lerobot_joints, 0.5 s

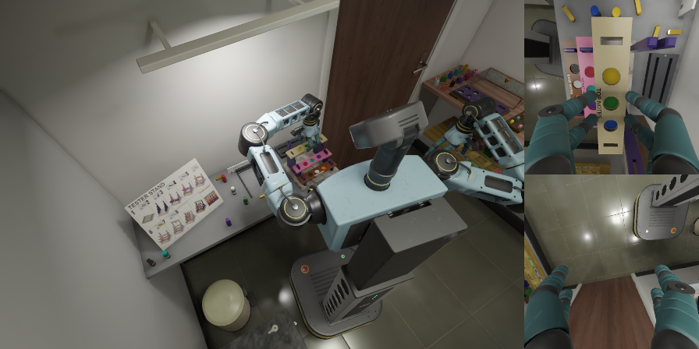R joints 108 134 -83 139 -83 112 97, 193 -453 214, 0 0 -100, 2 100 0, 112, tips 19 -66 131, 19 66 131, -19 66 131, -19 -66 131. L joints 104 15 -104 85 -76 81 81, 474 8 162, -1 0 -100, 97 23 -1, 37, tips 19 26 131, 19 -27 131, -19 -27 131, -19 26 131. Torso joints 663. Base. Camera -263 374 1061, 58 -11 -81, -29 -95 -8
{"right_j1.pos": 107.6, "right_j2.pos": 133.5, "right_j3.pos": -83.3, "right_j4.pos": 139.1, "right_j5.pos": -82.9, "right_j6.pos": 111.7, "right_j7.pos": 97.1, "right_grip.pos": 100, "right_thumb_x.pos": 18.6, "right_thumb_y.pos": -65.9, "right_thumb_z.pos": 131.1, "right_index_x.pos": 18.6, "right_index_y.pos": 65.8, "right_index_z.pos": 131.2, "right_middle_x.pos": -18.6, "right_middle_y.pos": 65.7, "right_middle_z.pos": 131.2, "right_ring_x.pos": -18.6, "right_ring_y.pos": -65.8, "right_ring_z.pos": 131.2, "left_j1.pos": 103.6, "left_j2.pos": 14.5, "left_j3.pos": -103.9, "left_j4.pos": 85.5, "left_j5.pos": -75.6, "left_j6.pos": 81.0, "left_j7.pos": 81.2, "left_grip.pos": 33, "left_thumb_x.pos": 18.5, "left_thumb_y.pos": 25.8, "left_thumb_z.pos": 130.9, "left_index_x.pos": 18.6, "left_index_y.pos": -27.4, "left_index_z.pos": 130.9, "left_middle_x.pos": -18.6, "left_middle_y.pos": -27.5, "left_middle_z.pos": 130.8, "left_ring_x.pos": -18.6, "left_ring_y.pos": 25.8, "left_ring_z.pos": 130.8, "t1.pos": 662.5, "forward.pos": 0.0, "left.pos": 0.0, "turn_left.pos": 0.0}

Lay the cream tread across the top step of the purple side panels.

{"right_j1.pos": 107.6, "right_j2.pos": 133.5, "right_j3.pos": -83.3, "right_j4.pos": 139.1, "right_j5.pos": -82.8, "right_j6.pos": 111.7, "right_j7.pos": 97.2, "right_grip.pos": 100, "right_thumb_x.pos": 18.6, "right_thumb_y.pos": -65.8, "right_thumb_z.pos": 131.2, "right_index_x.pos": 18.6, "right_index_y.pos": 65.7, "right_index_z.pos": 131.2, "right_middle_x.pos": -18.6, "right_middle_y.pos": 65.7, "right_middle_z.pos": 131.2, "right_ring_x.pos": -18.6, "right_ring_y.pos": -65.7, "right_ring_z.pos": 131.2, "left_j1.pos": 101.3, "left_j2.pos": 13.0, "left_j3.pos": -105.5, "left_j4.pos": 83.9, "left_j5.pos": -77.5, "left_j6.pos": 78.8, "left_j7.pos": 81.2, "left_grip.pos": 20, "left_thumb_x.pos": 18.5, "left_thumb_y.pos": 20.4, "left_thumb_z.pos": 129.7, "left_index_x.pos": 18.6, "left_index_y.pos": -17.7, "left_index_z.pos": 128.7, "left_middle_x.pos": -18.6, "left_middle_y.pos": -17.8, "left_middle_z.pos": 128.6, "left_ring_x.pos": -18.6, "left_ring_y.pos": 17.4, "left_ring_z.pos": 128.7, "t1.pos": 662.5, "forward.pos": 0.0, "left.pos": -0.1, "turn_left.pos": 0.0}
